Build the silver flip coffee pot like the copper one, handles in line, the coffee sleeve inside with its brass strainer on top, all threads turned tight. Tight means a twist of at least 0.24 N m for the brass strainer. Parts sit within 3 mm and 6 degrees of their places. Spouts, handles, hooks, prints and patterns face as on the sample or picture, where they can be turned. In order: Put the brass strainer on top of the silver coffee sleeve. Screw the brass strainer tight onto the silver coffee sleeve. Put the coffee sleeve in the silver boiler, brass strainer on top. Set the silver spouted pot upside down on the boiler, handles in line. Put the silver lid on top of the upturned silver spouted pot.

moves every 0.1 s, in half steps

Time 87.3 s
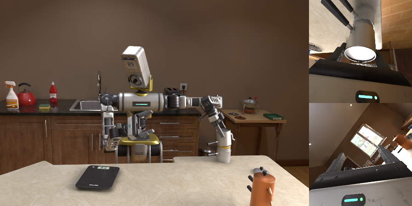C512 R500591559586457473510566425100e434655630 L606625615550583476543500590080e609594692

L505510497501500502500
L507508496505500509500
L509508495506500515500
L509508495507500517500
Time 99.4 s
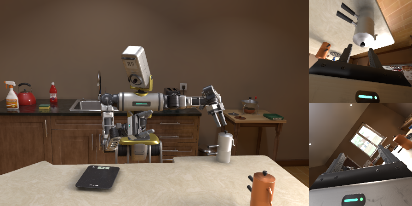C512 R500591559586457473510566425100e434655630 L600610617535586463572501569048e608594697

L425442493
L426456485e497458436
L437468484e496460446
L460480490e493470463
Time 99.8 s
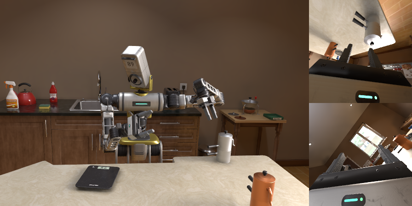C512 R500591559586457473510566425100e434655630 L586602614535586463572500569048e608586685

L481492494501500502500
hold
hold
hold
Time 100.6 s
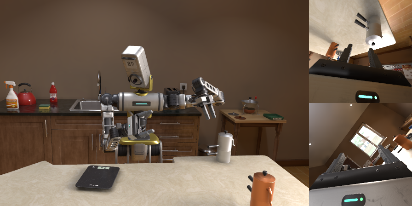C512 R500591559586457473510566425100e434655630 L584601613535586463572501569048e608585682

hold
hold
hold
hold
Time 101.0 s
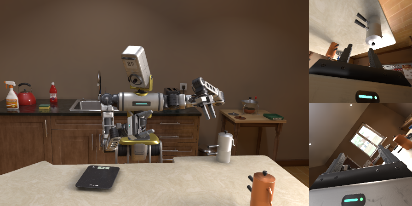C512 R500591559586457473510566425100e434655630 L584601613535586463572501569048e608585682

done
